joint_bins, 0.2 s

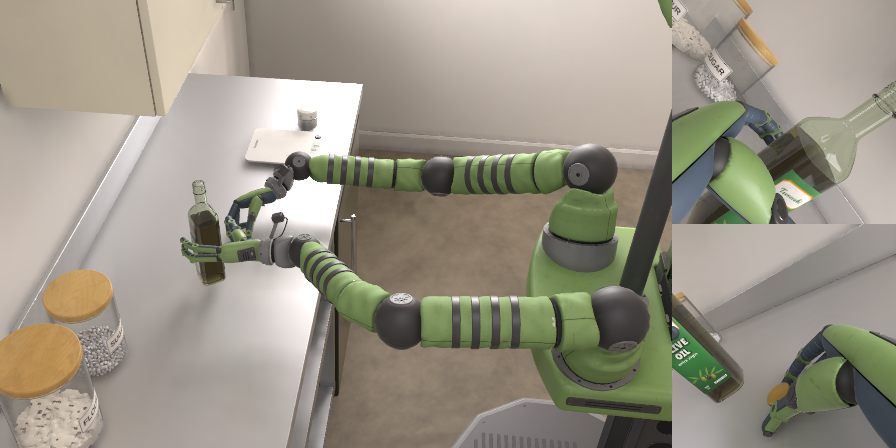R joints 35 106 112 45 98 -50 -172, 885 -184 11, 3 87 -50, 100 -2 1, 15, tips 17 22 148, 15 66 144, 6 37 68. L joints 11 87 54 68 1 -54 10, 935 -61 137, 77 -62 -14, -63 -78 0, 112, tips 15 23 143, 23 -105 144, 6 -104 144. Torso joints 549. Camera 438 1355 1400, 10 -76 -64, -99 -13 0

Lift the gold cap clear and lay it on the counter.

128 128 128 128 128 128 128 2 128 122 128 127 138 132 128 128 128 130 127 128 132 128 127 128 243 128 128 128 128 128 128 128 128 128 128
